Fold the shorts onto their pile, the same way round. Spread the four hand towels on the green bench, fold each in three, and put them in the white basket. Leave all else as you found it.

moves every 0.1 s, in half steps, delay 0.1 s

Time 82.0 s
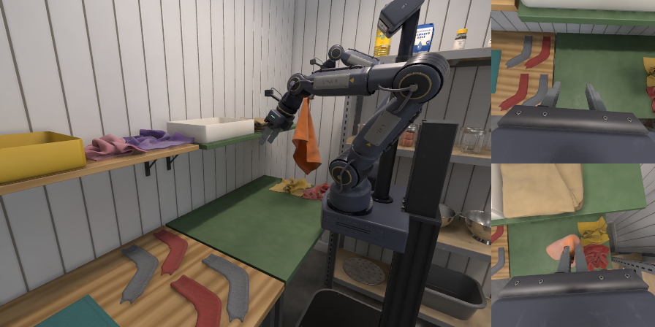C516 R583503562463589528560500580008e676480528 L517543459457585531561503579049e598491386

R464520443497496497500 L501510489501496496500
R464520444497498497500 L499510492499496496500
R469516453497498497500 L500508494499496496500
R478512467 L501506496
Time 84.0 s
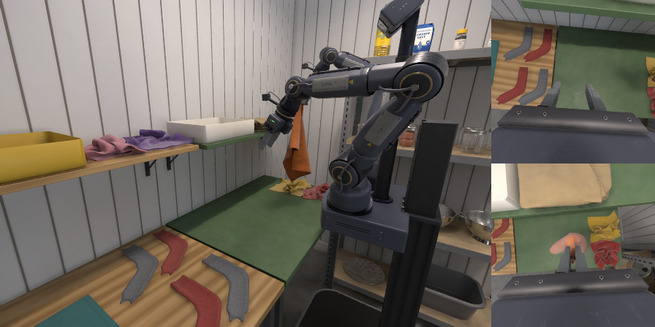C516 R572509546465590525558500581008e667479539 L517546457459587529558500582049e598491387

hold
hold
hold
hold
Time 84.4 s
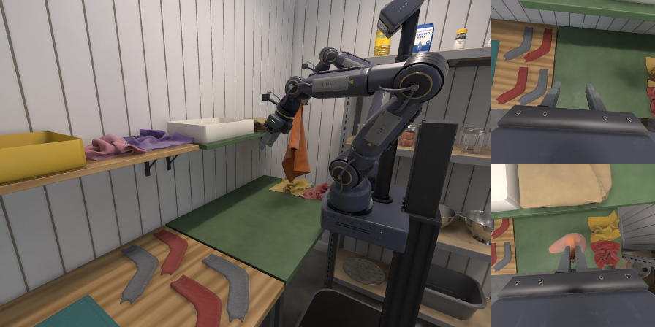C516 R572509546465590525558500581008e667479539 L517546457459587529558500582049e598491387

hold
hold
hold
hold
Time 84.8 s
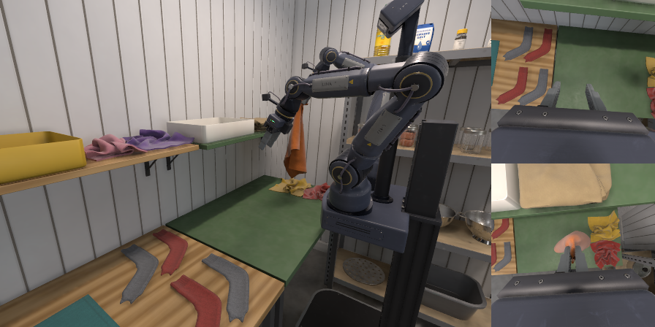C516 R572509546465590525558500581008e667479539 L517546457459587529558500582049e598491387

hold
hold
hold
hold
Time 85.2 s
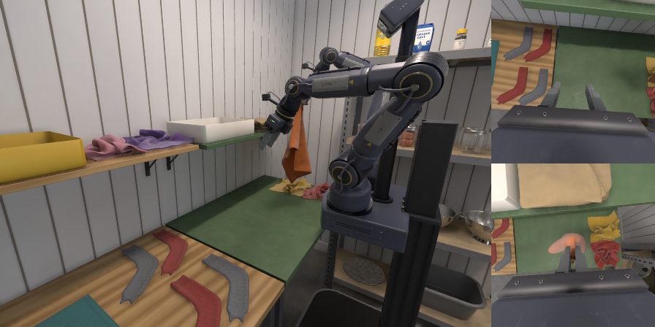C516 R572509546465590525558500581008e667479539 L517546457459587529558500582049e598491387

hold
hold
hold
hold
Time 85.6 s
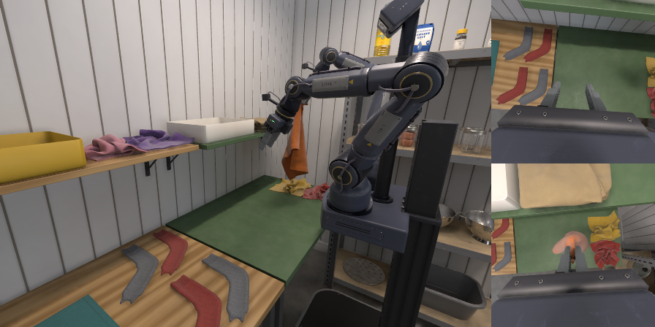C516 R572509546465590525558500581008e667479539 L517546457459587529558500582049e598491387

hold
hold
hold
hold
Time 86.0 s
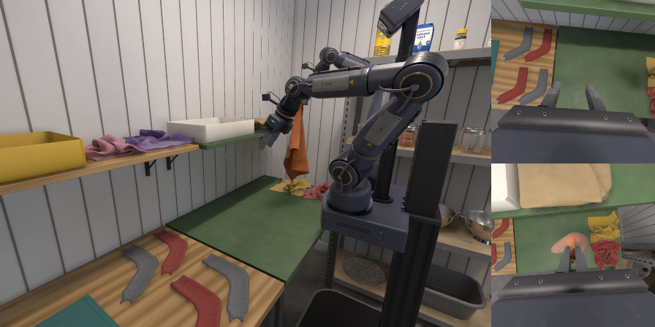C516 R572509546465590525558500581008e667479539 L517546457459587529558500582049e598491387

hold
hold
hold
hold
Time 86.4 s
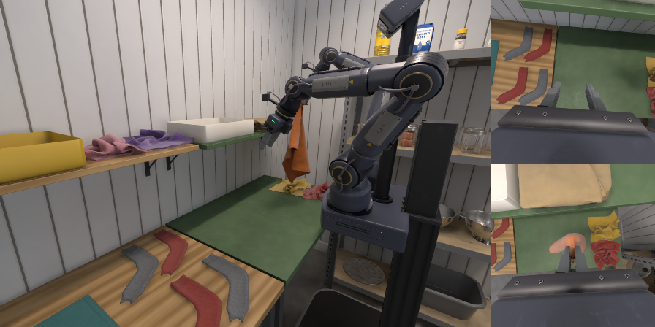C516 R572509546465590525558500581008e667479539 L517546457459587529558500582049e598491387

hold
hold
hold
hold
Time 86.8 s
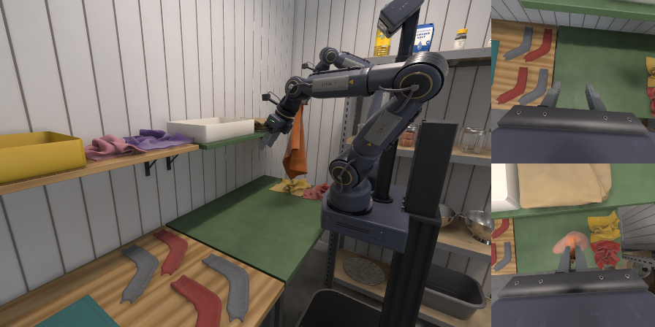C516 R572509546465590525558500581008e667479539 L517546457459587529558500582049e598491387

hold
hold
hold
hold
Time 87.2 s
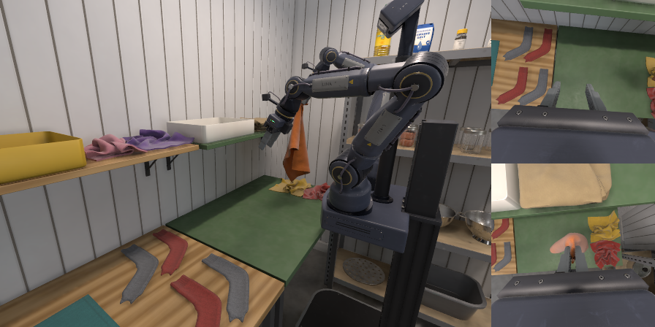C516 R572509546465590525558500581008e667479539 L517546457459587529558500582049e598491387

hold
hold
hold
hold
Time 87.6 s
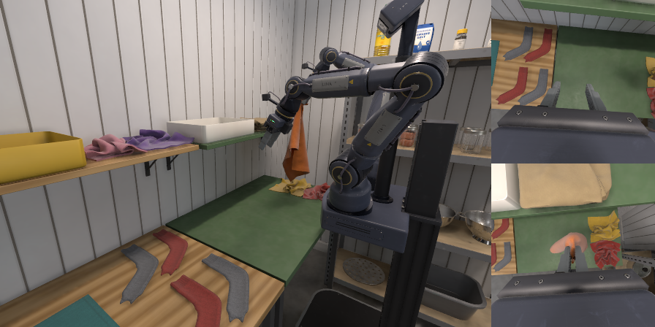C516 R572509546465590525558500581008e667479539 L517546457459587529558500582049e598491387

hold
hold
hold
hold
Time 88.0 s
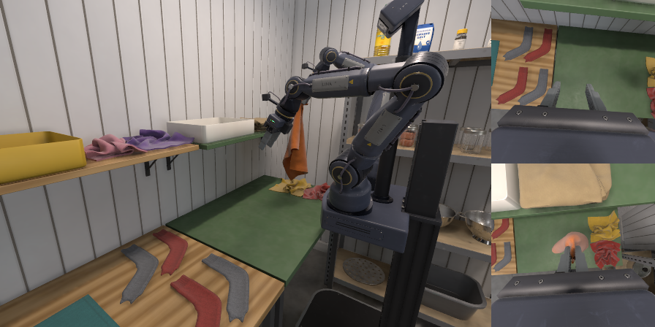C516 R572509546465590525558500581008e667479539 L517546457459587529558500582049e598491387

hold
hold
hold
hold
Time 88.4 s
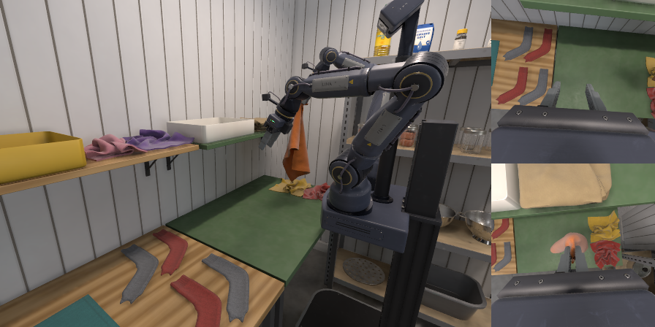C516 R572509546465590525558500581008e667479539 L517546457459587529558500582049e598491387

hold
hold
hold
hold
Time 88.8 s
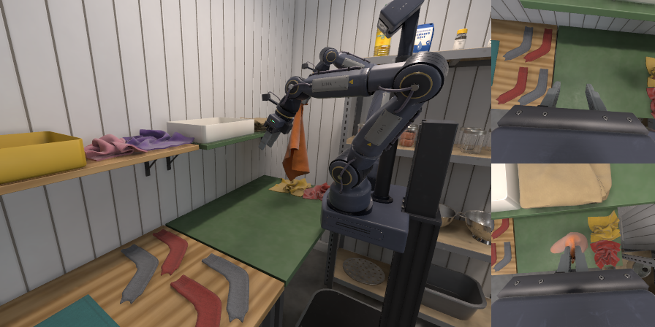C516 R572509546465590525558500581008e667479539 L517546457459587529558500582049e598491387

hold
hold
hold
hold
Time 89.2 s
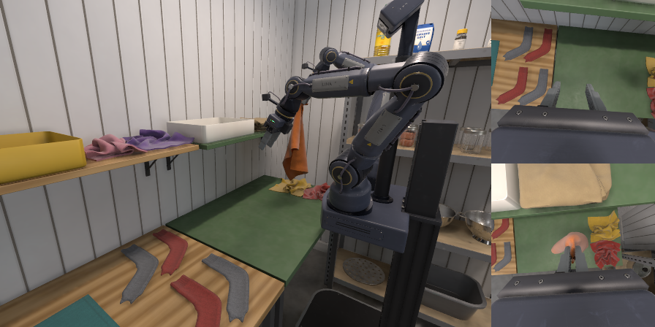C516 R572509546465590525558500581008e667479539 L517546457459587529558500582049e598491387

hold
hold
hold
hold
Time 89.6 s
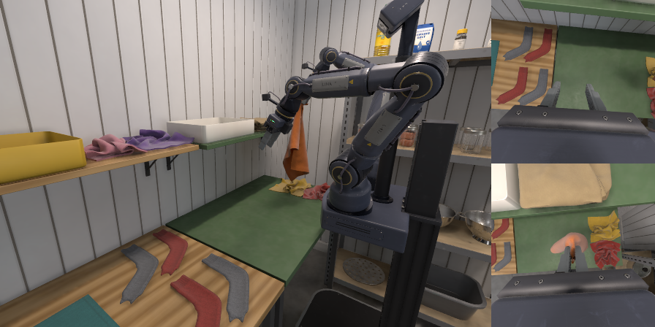C516 R572509546465590525558500581008e667479539 L517546457459587529558500582049e598491387

hold
hold
hold
hold
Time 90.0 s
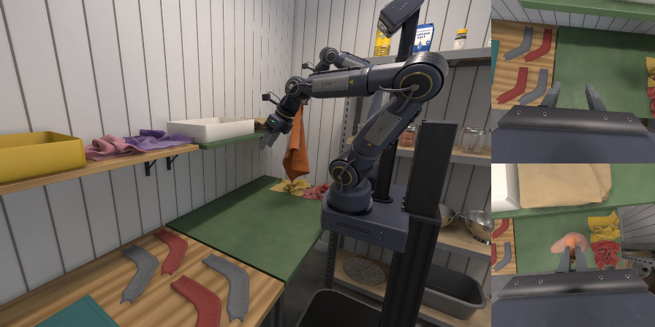C516 R572509546465590525558500581008e667479539 L517546457459587529558500582049e598491387

hold
B497507500
B492520500
B486535500
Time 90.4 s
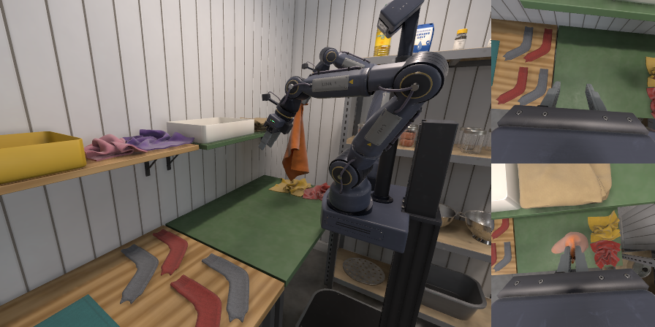C516 R572509546465591524558501581008e666479536 L517546456459587528558501582049e598491383

R498496488 L498500488502500499500 B482547500
B479552499
B479552499
B482545500
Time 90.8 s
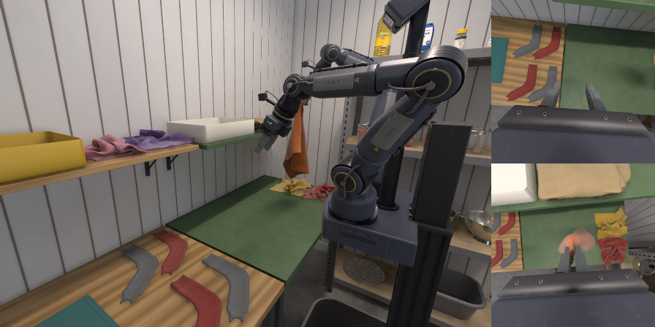C516 R568509527465590525558500581008e662479520 L512546437459587529558500582049e594491368

B487534500
B493518500
hold
hold
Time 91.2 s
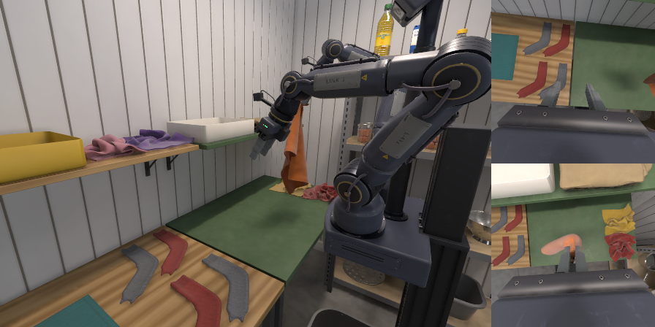C516 R564509511465590525558500581008e659479504 L508546422459586529558500581049e590491352

L501500504
hold
hold
hold
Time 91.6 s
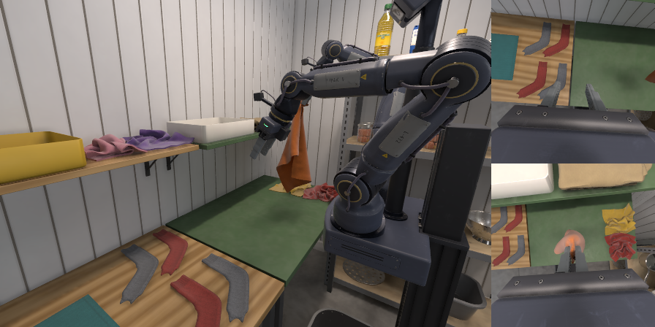C516 R564509512465590525558500581008e659479505 L509546423459587529558500581049e590491353

hold
hold
R499512485
R498526469
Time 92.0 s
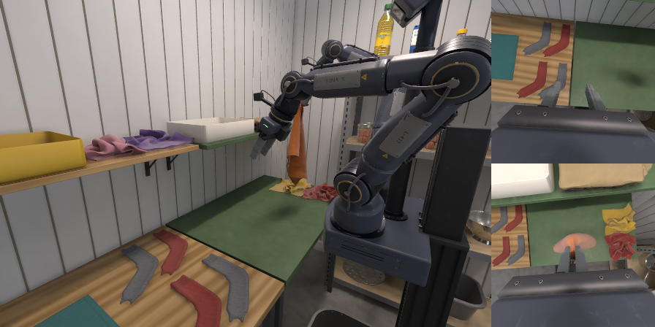C516 R564509512465590525558500581008e659479505 L509546423459587529558500581049e590491353

R492546452
R488560445
R485572448
R480578454
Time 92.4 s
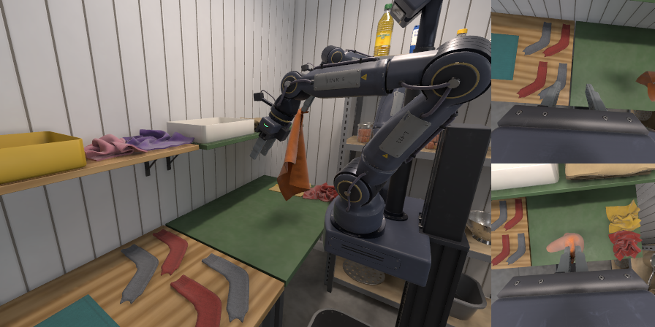C516 R562518504465590525558500581008e657479506 L509546423459587529558500581049e590491353

R474582467501498502500
R471582476504498505500
R465584484504498507500
R462580494504498507500
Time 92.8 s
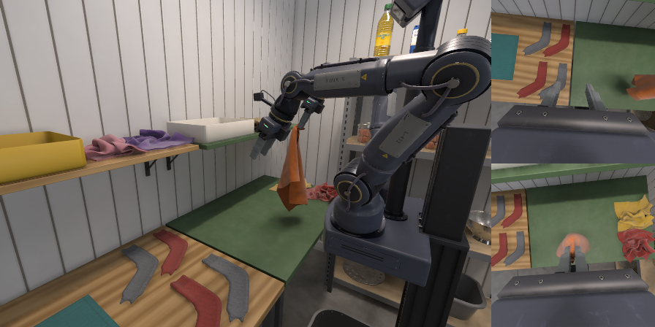C516 R557535496464590526558499581008e649480512 L509546423459587529558500581049e590491353

R463582502504500507500
R465582510504500507500
R464584518506500511500e443516530
R462580525506498513500
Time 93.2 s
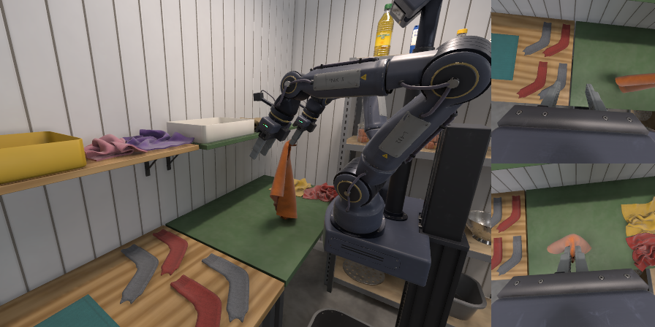C516 R549552496460587529558499581008e637482519 L509546423459587529558500581049e590491353

R460578532508498512500
R456574534508500510500
R455570534508500510500
R453568537506500511500
